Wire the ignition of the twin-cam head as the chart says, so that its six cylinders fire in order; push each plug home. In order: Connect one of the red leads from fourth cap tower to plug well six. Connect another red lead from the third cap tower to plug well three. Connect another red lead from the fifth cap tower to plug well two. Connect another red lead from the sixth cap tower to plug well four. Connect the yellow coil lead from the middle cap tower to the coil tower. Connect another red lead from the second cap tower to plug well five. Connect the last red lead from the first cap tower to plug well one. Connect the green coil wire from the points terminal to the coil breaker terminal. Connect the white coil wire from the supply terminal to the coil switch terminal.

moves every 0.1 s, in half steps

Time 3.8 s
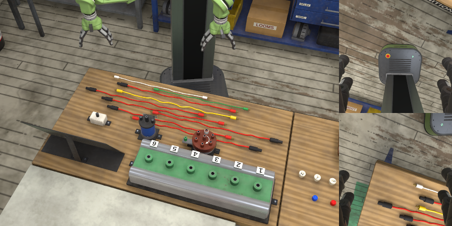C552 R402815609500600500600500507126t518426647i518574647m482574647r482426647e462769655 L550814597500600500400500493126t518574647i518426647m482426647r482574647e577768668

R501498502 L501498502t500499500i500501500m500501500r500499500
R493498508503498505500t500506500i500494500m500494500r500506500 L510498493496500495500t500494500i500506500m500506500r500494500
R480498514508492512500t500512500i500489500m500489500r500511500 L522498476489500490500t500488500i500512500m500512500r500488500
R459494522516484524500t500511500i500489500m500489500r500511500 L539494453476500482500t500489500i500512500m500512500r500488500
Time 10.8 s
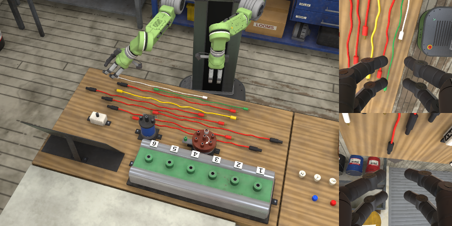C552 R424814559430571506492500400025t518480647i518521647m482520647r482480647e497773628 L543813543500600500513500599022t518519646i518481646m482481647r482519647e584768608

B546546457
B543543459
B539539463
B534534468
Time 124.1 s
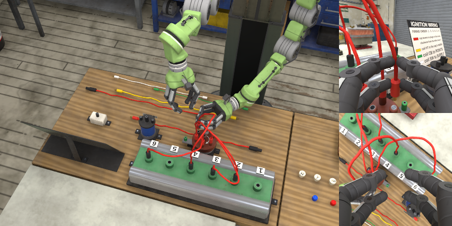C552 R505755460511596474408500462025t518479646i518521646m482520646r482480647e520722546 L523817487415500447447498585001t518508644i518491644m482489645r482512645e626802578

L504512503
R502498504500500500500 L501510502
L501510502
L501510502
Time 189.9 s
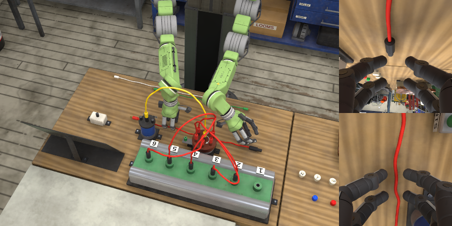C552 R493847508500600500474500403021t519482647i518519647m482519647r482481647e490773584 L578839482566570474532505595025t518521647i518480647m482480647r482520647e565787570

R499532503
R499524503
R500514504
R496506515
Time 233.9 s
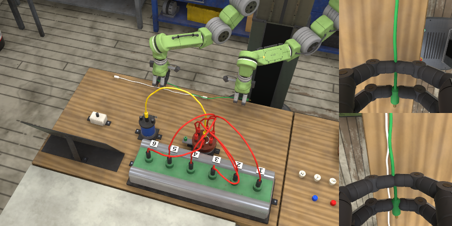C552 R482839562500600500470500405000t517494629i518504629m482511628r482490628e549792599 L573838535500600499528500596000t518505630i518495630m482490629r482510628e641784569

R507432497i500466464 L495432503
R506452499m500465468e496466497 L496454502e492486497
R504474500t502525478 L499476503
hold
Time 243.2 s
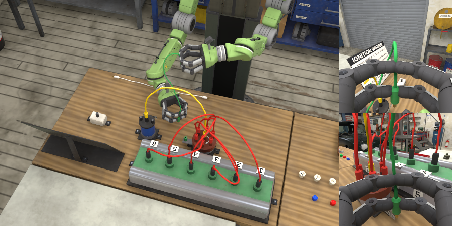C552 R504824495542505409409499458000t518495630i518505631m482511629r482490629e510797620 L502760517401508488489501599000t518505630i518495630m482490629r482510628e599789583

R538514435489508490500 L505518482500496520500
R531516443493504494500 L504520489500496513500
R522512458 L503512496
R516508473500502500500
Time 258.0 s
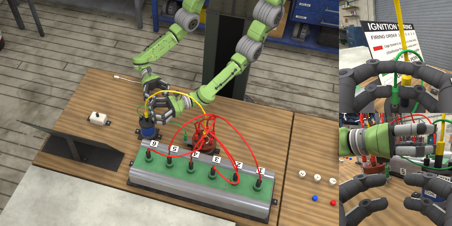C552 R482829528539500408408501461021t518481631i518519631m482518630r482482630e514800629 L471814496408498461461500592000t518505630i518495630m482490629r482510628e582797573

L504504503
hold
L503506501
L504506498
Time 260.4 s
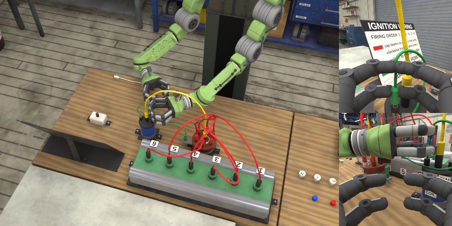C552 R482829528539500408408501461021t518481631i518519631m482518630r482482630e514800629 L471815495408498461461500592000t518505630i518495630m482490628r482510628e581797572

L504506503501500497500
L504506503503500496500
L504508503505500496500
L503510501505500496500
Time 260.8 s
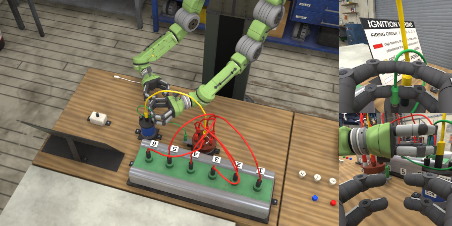C552 R482829528539500408408501461021t518481631i518519631m482518630r482482630e514800629 L471815495408501461461499592000t518505630i518495630m482490628r482510628e582796573

L504510503
L504508503503500496500
L504510503503500496500
L504510503503500496500
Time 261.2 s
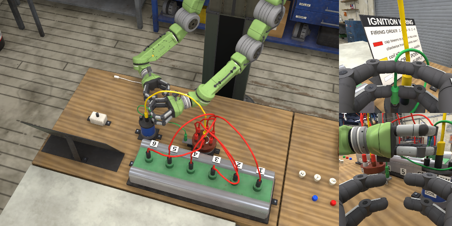C552 R482829528539500408408501461021t518481631i518519631m482518630r482482630e514800629 L471815495408503461461499592000t518505630i518495630m482490629r482510628e582796573

hold
L504512505503500496500
L504514505503500496500
hold
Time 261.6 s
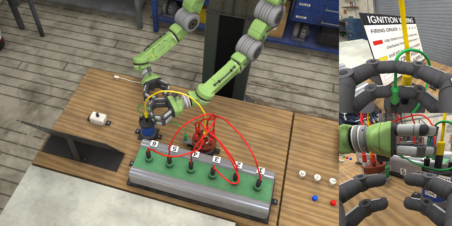C552 R482829528539500408408501461021t518481631i518519631m482518630r482482630e514800629 L471815495408505461461498592000t518505630i518495630m482490629r482510628e582796573

L504510505
hold
hold
L504508505
hold
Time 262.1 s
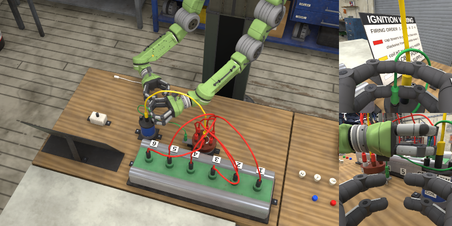C552 R482829528539500408408501461021t518481631i518519631m482518630r482482630e514800629 L471815495408506461461498592000t518505630i518495630m482490629r482510628e582796573

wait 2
L504506503
L504504505
L503502505
L504502505
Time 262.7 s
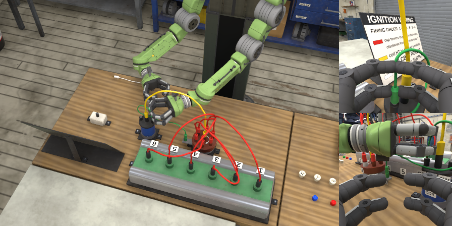C552 R482829528539500408408501461021t518481631i518519631m482518630r482482630e514800629 L471815495408506461461498592000t518505630i518495630m482490629r482510628e582796573

L505500502
hold
L504498503
L503498501
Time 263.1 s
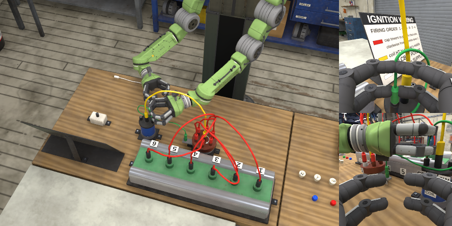C552 R482829528539500408408501461021t518481631i518519631m482518630r482482630e514800629 L471815495408506461461498592000t518505630i518495630m482490629r482510628e582796573

L502500499
L502502499
L503504501
L504506500
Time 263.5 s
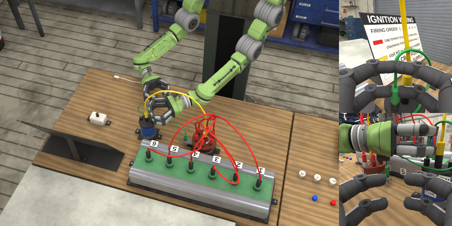C552 R482829528539500408408501461021t518481631i518519631m482518630r482482630e514800629 L471815495408506461461498592000t518505630i518495630m482490629r482510628e582795573

hold
hold
L503504501
L501504502
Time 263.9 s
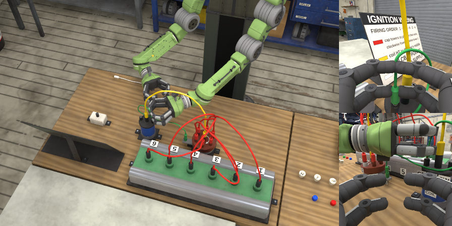C552 R482829528539500408408501461021t518481631i518519631m482518630r482482630e514800629 L471815495408506461461498592000t518505630i518495630m482490629r482510628e582795573

hold
L502500504
L503500505
L503500505
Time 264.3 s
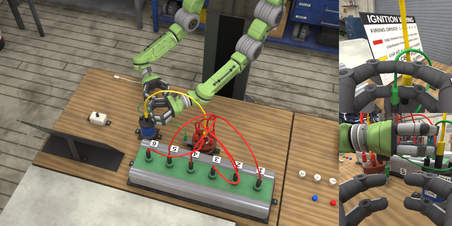C552 R482829528539500408408501461021t518481631i518519631m482518630r482482630e514800629 L471815495408506461461498592000t518505630i518495630m482490629r482510628e582795573

L503498507
hold
L501500506
L501502506
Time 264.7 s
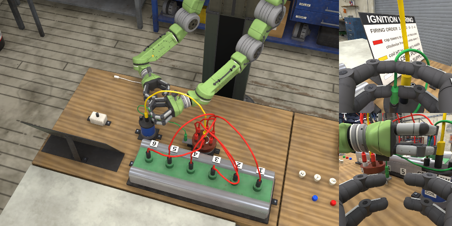C552 R482829528539500408408501461021t518481631i518519631m482518630r482482630e514800629 L471815495408506461461498592000t518505630i518495630m482490629r482510628e582796573

L503504505
L501506506
hold
L502508504
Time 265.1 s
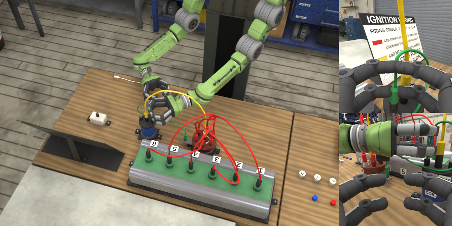C552 R482829528539500408408501461021t518481631i518519631m482518630r482482630e514800629 L471815495408506461461499592000t518505630i518495630m482489629r482510628e582796573

L502508504502500499500
L502510504
hold
L505508506
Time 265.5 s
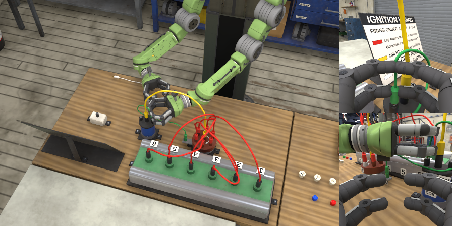C552 R482829528539500408408501461021t518481631i518519631m482518630r482482630e514800629 L470815495408506461461499592000t518505630i518495630m482490629r482510628e582795573

L507504506
hold
L504502505
L506502504
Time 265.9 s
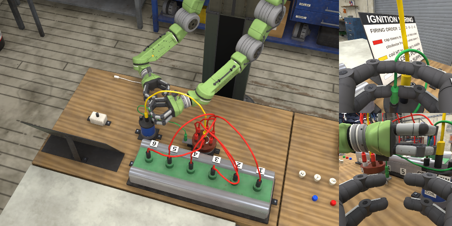C552 R482830528539500408408501461021t518481631i518519631m482518630r482482630e514800629 L471815495408506461461499592000t518505630i518495630m482490629r482510628e582796573

L508500503
L507498501
L506500499
L506502499
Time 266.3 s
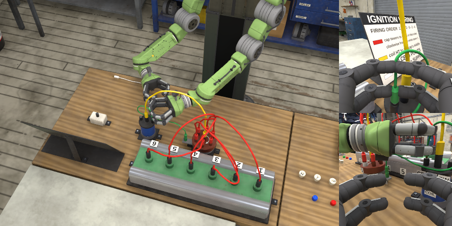C552 R482830528539500408408501461021t518481631i518519631m482518630r482482630e514800629 L471815495408506462461499592000t518505630i518495630m482490629r482510628e582796573

L506504499
L506506499
hold
L506508499
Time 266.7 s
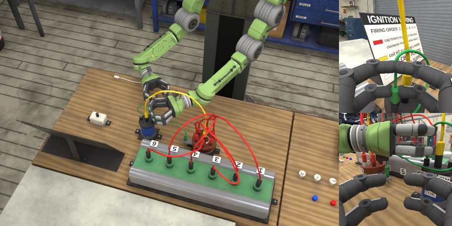C552 R482829528539500408408501461021t518481631i518519631m482518630r482482630e514800629 L471815495408506462461498592000t518505630i518495630m482490629r482510628e582796573

L506506499
L506504495
L504504500
L504506503
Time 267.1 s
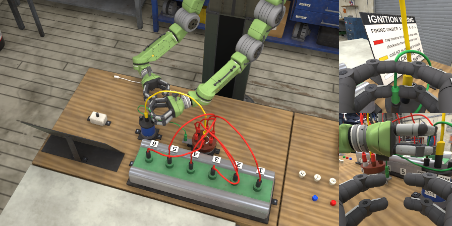C552 R482829528539500408408501461021t518481631i518519631m482518630r482482630e514800629 L471815495408506462461498592000t518505630i518495630m482490628r482510628e582796573

hold
L505508502
hold
hold
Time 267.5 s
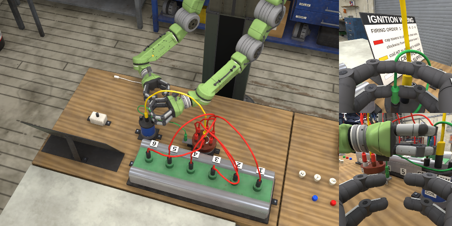C552 R482829528539500408408501461021t518481631i518519631m482518630r482482630e514800629 L471815495408506461461498592000t518505630i518495630m482490629r482510628e582796573

L502506499
L501504497
hold
L502502499
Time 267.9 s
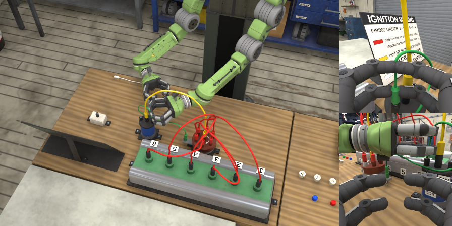C552 R482829528539500408408501461021t518481631i518519631m482518630r482482630e514800629 L471815495408506461461498592000t518505630i518495630m482490628r482510628e582795572

hold
L500500500
L501498502
L501500502
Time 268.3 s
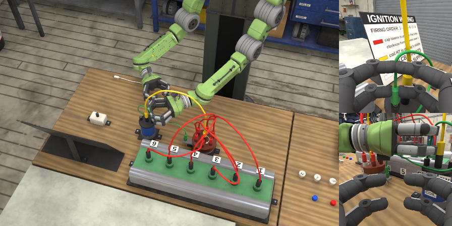C552 R482829528539500408408501461021t518481631i518519631m482518630r482482630e514800629 L470815495408507461461498592000t518505630i518495630m482490628r482510628e581795572

L499498503
L498496505
L500498504
L500502504
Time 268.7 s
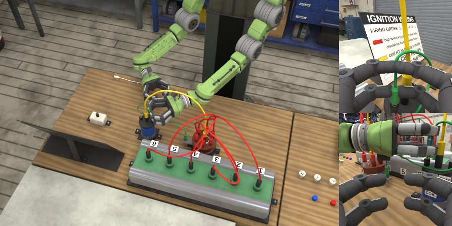C552 R482829528539500408408501461021t518481631i518519631m482518630r482482630e514800629 L470815495408507461461498592000t518505630i518495630m482490628r482510628e582795573

hold
L500504504
hold
L499504507
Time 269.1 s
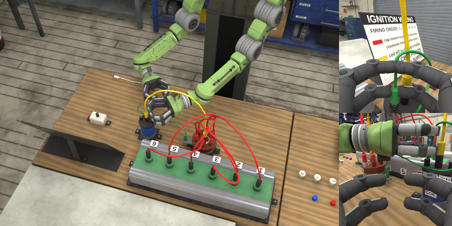C552 R482829528539500408408501461021t518481631i518519631m482518630r482482630e514800629 L470815495408506461461499592000t518505630i518495630m482490628r482510628e581795573

L500500509
hold
hold
L502498508
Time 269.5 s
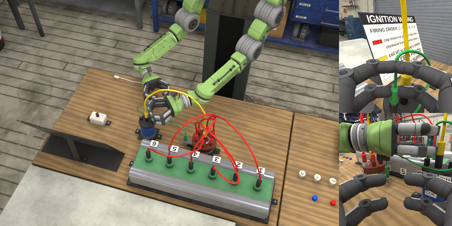C552 R482829528539501408408501461021t518481631i518519631m482518630r482482630e514800629 L470815495408507461461499592000t518505630i518495630m482489629r482510628e582795573

L503500507
L502502504
L502504504
L502506504
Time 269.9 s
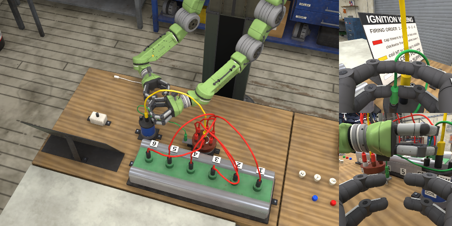C552 R482829528539500408408501461021t518481631i518519631m482518630r482482630e514800629 L470815495408506461461499592000t518505630i518495630m482489629r482510628e582796573

hold
L502506508
L504502509
L503502507
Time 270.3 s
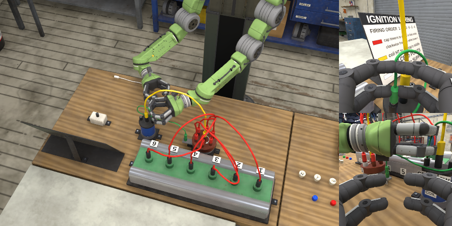C552 R482830528539501408408501461021t518481631i518519631m482518630r482482630e514800629 L471815496408506461461499592000t518505630i518495630m482489629r482510628e582796573

L501504502
L501506502
hold
L502508504
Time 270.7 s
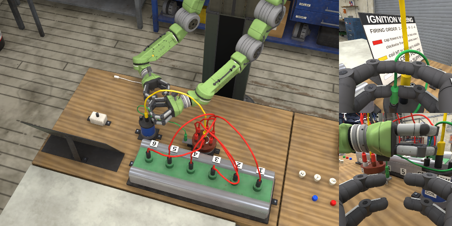C552 R482829528539500408408501461021t518481631i518519631m482518630r482482630e514800629 L471815495408506461461499592000t518505630i518495630m482490629r482510628e582796573

hold
L504508505
L507504506
L508504507
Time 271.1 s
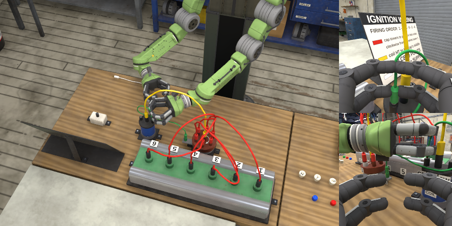C552 R482829528539500408408501461021t518481631i518519631m482518630r482482630e514800629 L471815496408506461461499592000t518505630i518495630m482490629r482510628e582796573

L505502506
L506502504
hold
L504504505
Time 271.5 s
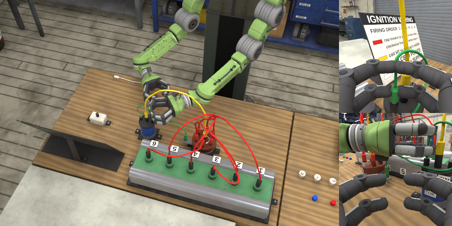C552 R482829528539500408408501461021t518481631i518519631m482518630r482482630e514800629 L471815496408506461461499592000t518505630i518495630m482490629r482510628e582796573

L504506505
hold
L504508503
hold
